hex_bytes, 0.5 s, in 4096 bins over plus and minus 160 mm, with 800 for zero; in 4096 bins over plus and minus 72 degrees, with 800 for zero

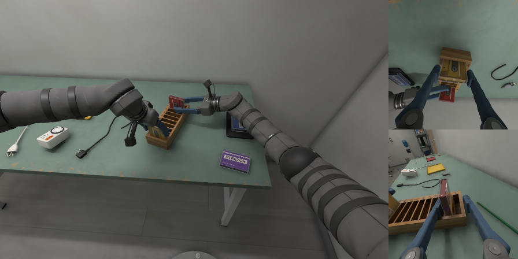R -61 561 629, -88 34 34, 36 0 93, 53. L -144 524 455, 15 91 38, -93 0 36, 69. Camera 623, 0 76 65, 100 0 0

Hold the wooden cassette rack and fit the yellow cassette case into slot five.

8008008008008008009F777C7FF6DC8008008008B3
